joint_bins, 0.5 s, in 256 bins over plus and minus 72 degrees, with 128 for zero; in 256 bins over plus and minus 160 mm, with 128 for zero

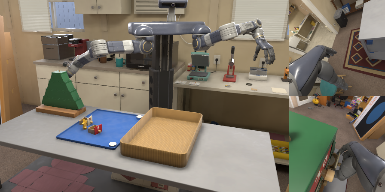R joints 80 89 113 75 -49 -47 -42, -114 -752 120, 30 -25 -92, -65 -76 0, 31, tips 16 15 124, 16 77 125, 7 45 63, -10 43 56, -22 42 50. L joints 3 109 79 101 -74 -105 -101, 366 472 336, 0 0 -100, -100 0 0, 96, tips 15 12 123, 21 -106 124, 4 -106 125, -13 -107 122, -28 -104 102. Torso joints 621. Base. Camera 1631 -737 629, -90 31 -32, 32 95 0

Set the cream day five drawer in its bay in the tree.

128 129 130 127 127 130 128 43 127 115 133 126 141 133 128 128 128 128 128 128 128 128 128 128 128 128 128 128 128 128 255 128 128 128 128 128 128 128 128 128 128 128 128 128 128 128 129 128 128 128
